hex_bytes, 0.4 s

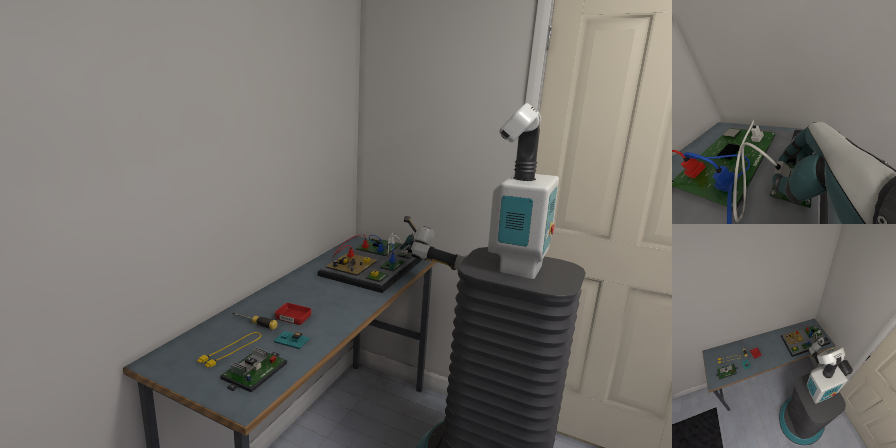R 321 803 2137, -54 70 47, 55 -13 83, 7, tips 14 31 124, 15 61 125, 7 45 63, -10 43 56, -22 42 51. Base. Camera 888, 0 31 95, 100 -1 0

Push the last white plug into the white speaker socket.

7D38387DF89E9118A7FFF80B8677DC8127A47D8800800800800800800800800800800800800
